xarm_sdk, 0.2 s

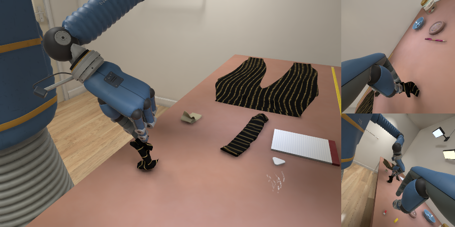R 472 -333 194, 15 40 -90, 30 85 43, 7, tips 26 52 198, 29 98 200, 10 70 120, -18 65 106. L 590 97 136, 7 40 -91, -100 3 -6, 0, tips 27 -60 198, 30 -85 201, 11 -72 101, -18 -69 90. Camera 952 -404 521, -42 78 -46, 88 47 0
right.set_servo_cartesian([471.5, -333.2, 194.0, 154.7, 0.3, 160.3])
right.set_gripper_position(37)
right.move_thumb(26.4, 51.5, 198.2)
right.move_index(28.8, 97.9, 200.3)
right.move_middle(10.3, 70.2, 120.0)
right.move_ring(-18.3, 64.7, 106.2)
left.set_servo_cartesian([589.8, 96.5, 136.0, -176.2, 23.6, -90.2])
left.set_gripper_position(0)
left.move_thumb(26.8, -60.4, 197.8)
left.move_index(30.3, -84.7, 200.7)
left.move_middle(11.3, -71.7, 101.4)
left.move_ring(-18.4, -69.3, 89.8)

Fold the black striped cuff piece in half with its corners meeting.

right.set_servo_cartesian([471.4, -333.1, 194.4, 154.9, 0.2, 160.4])
right.move_thumb(25.9, 51.4, 198.0)
right.move_index(28.8, 98.4, 199.9)
right.move_middle(10.2, 70.2, 120.1)
right.move_ring(-18.2, 64.7, 106.3)
left.set_servo_cartesian([591.0, 64.3, 107.0, -175.5, 26.2, -89.2])
left.move_thumb(28.3, -75.6, 192.9)
left.move_index(34.2, -66.0, 194.0)
left.move_middle(11.3, -71.8, 101.3)
left.move_ring(-18.4, -69.3, 89.7)
